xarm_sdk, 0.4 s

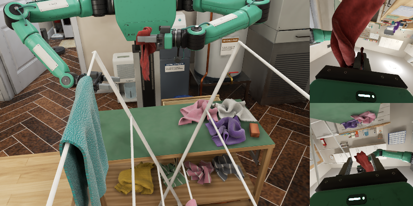R 507 -174 1037, 21 98 -5, -98 21 1, 59. L 557 -50 1244, -19 -98 1, 98 -19 0, 5. Base. Camera 1498 -81 1531, -85 7 -53, 10 99 -4
right.set_servo_cartesian([507.4, -173.8, 1037.5, 163.7, 87.1, -118.1])
right.set_gripper_position(457)
left.set_servo_cartesian([557.1, -50.3, 1243.8, 26.0, 89.4, -74.7])
left.set_gripper_position(40)
base.move(0.0, 0.0, 0.0)

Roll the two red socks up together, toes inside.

right.set_servo_cartesian([507.7, -173.8, 1037.3, 163.8, 87.1, -118.1])
left.set_servo_cartesian([557.9, -47.3, 1214.7, 30.8, 89.4, -69.9])
left.set_gripper_position(0)
